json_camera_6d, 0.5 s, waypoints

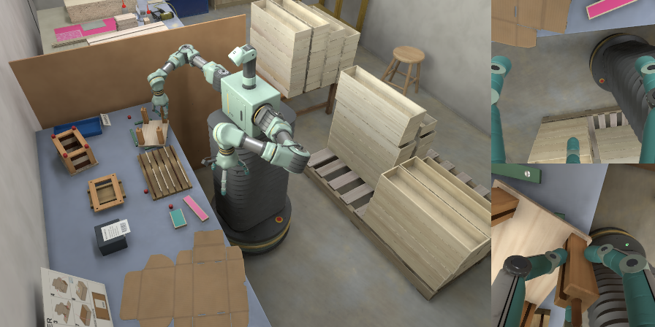R -491 -292 2191, 0 70 71, 99 -8 8, 25, tips 0 -15 146, 19 12 147, -20 12 147. L -72 56 1517, 0 70 72, -76 -47 45, 142, tips 0 82 147, 71 -41 147, -71 -41 147. Base. Camera 1444, 0 -70 -72
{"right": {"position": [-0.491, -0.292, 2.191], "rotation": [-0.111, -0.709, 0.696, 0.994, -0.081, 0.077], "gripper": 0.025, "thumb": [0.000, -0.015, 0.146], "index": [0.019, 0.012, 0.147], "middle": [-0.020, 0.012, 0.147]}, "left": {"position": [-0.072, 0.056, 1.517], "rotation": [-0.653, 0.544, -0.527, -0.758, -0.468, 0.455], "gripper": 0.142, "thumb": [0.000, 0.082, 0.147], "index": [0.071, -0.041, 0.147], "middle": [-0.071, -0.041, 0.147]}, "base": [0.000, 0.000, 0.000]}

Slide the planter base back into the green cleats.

{"right": {"position": [-0.521, -0.297, 2.197], "rotation": [-0.288, -0.683, 0.671, 0.958, -0.210, 0.197], "gripper": 0.010, "thumb": [0.000, -0.004, 0.141], "index": [0.007, 0.003, 0.141], "middle": [-0.008, 0.004, 0.142]}, "left": {"position": [-0.072, 0.056, 1.517], "rotation": [-0.652, 0.544, -0.527, -0.758, -0.469, 0.454], "gripper": 0.142, "thumb": [0.000, 0.082, 0.147], "index": [0.071, -0.041, 0.147], "middle": [-0.071, -0.041, 0.147]}, "base": [0.000, 0.000, 0.000]}
